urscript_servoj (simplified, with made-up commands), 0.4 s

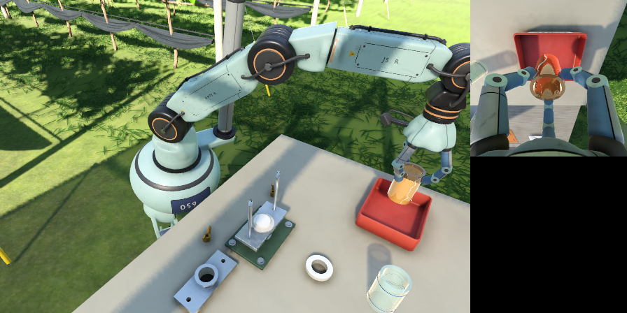R joints -42 38 47 -8 86 -41, 468 405 154, 0 0 -100, 12 99 0, 48, tips 0 -32 146, 26 16 146, -29 17 146. Torso joints 143. Camera 705 -197 581, -70 39 -60, 49 87 0
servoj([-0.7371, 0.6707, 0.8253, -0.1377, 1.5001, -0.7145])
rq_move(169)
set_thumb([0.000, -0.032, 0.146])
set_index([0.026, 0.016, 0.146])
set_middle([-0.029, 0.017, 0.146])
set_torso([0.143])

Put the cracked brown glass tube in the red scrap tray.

servoj([-0.7316, 0.6788, 0.8492, -0.1372, 1.4623, -0.7154])
rq_move(195)
set_thumb([0.000, -0.019, 0.142])
set_index([0.010, 0.008, 0.140])
set_middle([-0.012, 0.005, 0.139])
